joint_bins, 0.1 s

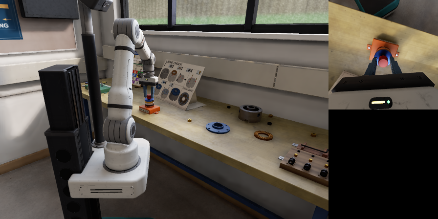R joints -79 15 105 0 59 -167, 149 471 961, 0 0 -100, -92 40 0, 37. Torso joints 397. Base. Camera 244 -782 1357, 0 93 -36, 100 0 1

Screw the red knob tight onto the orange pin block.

128 128 128 128 128 132 86 128 128 128 128
